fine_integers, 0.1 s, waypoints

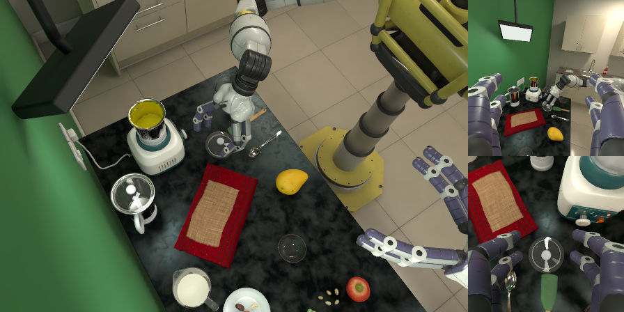R 834 -134 900, 46 13 -88, 26 -97 0, 122, tips 29 -72 235, 29 75 235, -29 75 235, -29 -74 235. L 675 414 1399, 36 -93 -7, -93 -36 8, 202, tips 29 117 235, 29 -117 234, -29 -117 234, -29 117 234. Camera 1149 446 2122, -25 -35 -90, -88 47 6
83401,-13392,90009,-29540,-3934,-7586,12176,2947,-7216,23481,2948,7520,23466,-2948,7507,23461,-2948,-7442,23489,67490,41360,139938,15592,-9810,13743,20170,2949,11687,23452,2948,-11688,23449,-2948,-11689,23448,-2948,11689,23448

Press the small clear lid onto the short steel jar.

83368,-13419,86437,-29515,-3928,-7619,10212,2947,-6716,23481,2948,5976,23466,-2948,6062,23461,-2948,-6477,23487,67532,41347,139912,15594,-9808,13740,20170,2949,11687,23452,2948,-11688,23448,-2948,-11689,23448,-2948,11689,23448
